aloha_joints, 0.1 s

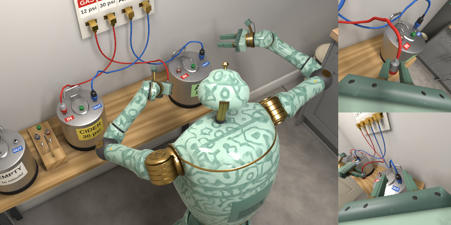R joints 37 84 -16 110 -65 39 -48, 560 -336 349, 70 65 -30, 68 -73 -2, 44. L joints 69 25 -56 114 -149 78 5, 537 -35 236, 42 -67 -61, -77 -62 15, 24. Torso joints 235. Base. Camera -499 566 1591, 52 -31 -79, -50 -86 1
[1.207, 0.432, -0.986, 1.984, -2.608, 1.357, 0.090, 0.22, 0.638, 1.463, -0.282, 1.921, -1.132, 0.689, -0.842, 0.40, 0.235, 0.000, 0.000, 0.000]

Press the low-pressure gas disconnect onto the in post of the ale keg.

[1.173, 0.391, -0.959, 1.982, -2.599, 1.224, 0.037, 0.00, 0.638, 1.464, -0.282, 1.921, -1.132, 0.689, -0.842, 0.40, 0.235, 0.000, 0.000, 0.000]
